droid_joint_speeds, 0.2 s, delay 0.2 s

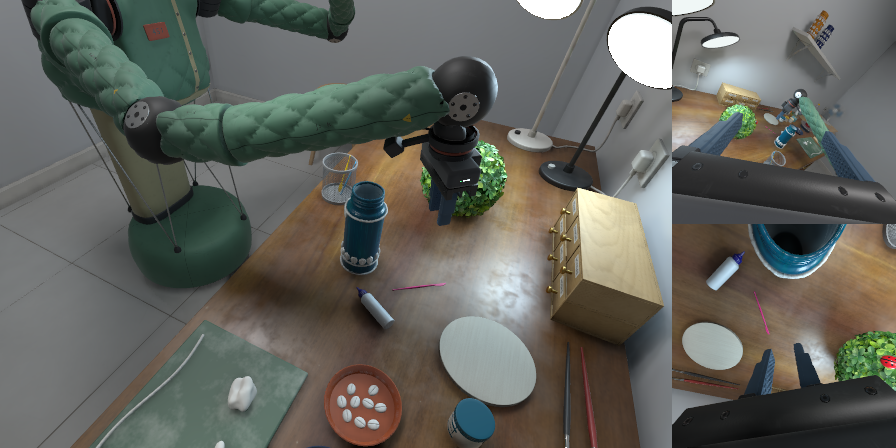R joints 78 24 -48 50 59 -102 -20, 1069 -319 154, 9 9 -99, -59 81 2, 28. L joints 59 55 -37 131 53 -44 -124, 715 148 409, 73 -68 -7, -61 -70 37, 110. Torso joints 510. Camera 1097 -826 530, -30 69 -66, 90 44 5

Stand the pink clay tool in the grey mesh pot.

[0.00, -0.12, -0.01, -0.37, -0.07, 0.21, -0.20, 0.75, 0.00, 0.00, 0.00, 0.00, 0.00, 0.00, 0.00, 0.00, 0.000]
